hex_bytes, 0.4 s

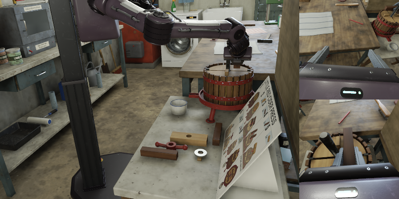R 374 358 1189, 25 57 78, 95 0 -31, 27. L 94 246 1770, 72 57 -39, -47 0 -88, 110. Base. Camera 624, -3 40 92, 100 7 0

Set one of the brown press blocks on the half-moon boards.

6F38078C57FA8157F8DBF800800800800800800000800800800
